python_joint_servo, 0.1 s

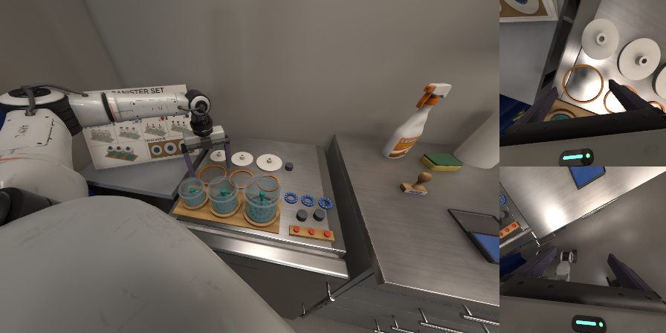R joints -22 132 35 107 -51 84 -138, 400 -300 245, 0 0 -100, -11 -99 0, 128. L joints 108 82 -116 99 -89 81 -102, 403 478 36, 0 0 -100, 88 -48 0, 127. Torso joints 353. Base. Head 40 42. Camera 134 54 479, 57 48 -67, 64 -76 0
right.servo_j([-0.384, 2.310, 0.603, 1.863, -0.895, 1.464, -2.411])
right.gripper.move(0.128)
left.servo_j([1.888, 1.424, -2.028, 1.732, -1.550, 1.422, -1.774])
left.gripper.move(0.127)
torso.move(0.353)
base.move(0.000, 0.000, 0.000)
head.move(0.701, 0.733)

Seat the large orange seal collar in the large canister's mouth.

left.servo_j([1.865, 1.419, -2.036, 1.728, -1.556, 1.392, -1.773])
head.move(0.699, 0.733)
